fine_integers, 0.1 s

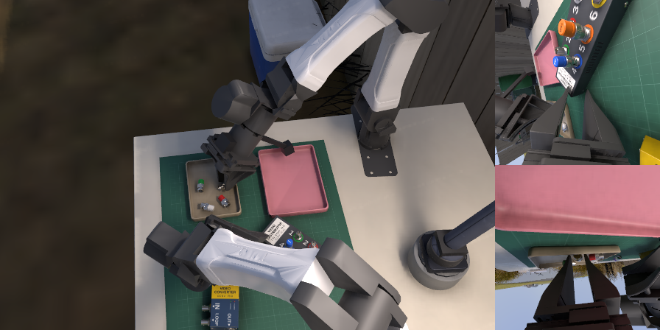R 385 -190 840, 57 36 -74, -53 85 0, 23. L 323 -44 848, -38 -66 -65, 32 56 -76, 30. Camera 364 369 1719, -2 -56 -83, -100 4 0
38505,-18977,83951,-6691,23313,2609,2266,32264,-4407,84828,-6921,-25791,11981,2971

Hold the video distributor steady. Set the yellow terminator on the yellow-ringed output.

38550,-19019,83923,-6687,23281,2567,290,32226,-4658,85402,-6937,-25639,12178,1391
